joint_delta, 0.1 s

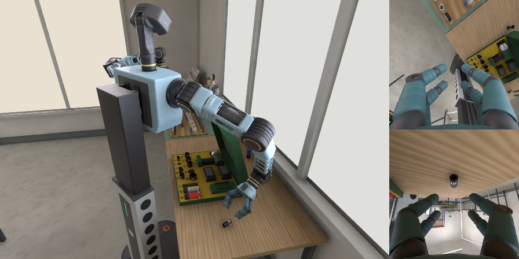R joints 41 70 -99 82 99 -82 107, 135 -422 77, -78 13 -62, -17 -99 0, 54, tips 18 -35 131, 19 35 131, -19 35 131, -19 -35 131. L joints 84 85 -64 133 104 -105 160, 331 300 437, 0 0 -100, 34 -94 0, 24, tips 19 20 131, 19 -20 131, -19 -20 131, -19 20 131. Torso joints 856. Base. Camera -451 -784 812, 63 64 -45, 71 -70 -1

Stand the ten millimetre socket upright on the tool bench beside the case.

R488489496486501514495497t500502500i500498500m500498500r500502500 L500500500500500500500499i500500500m500500500r500501500 B500500500
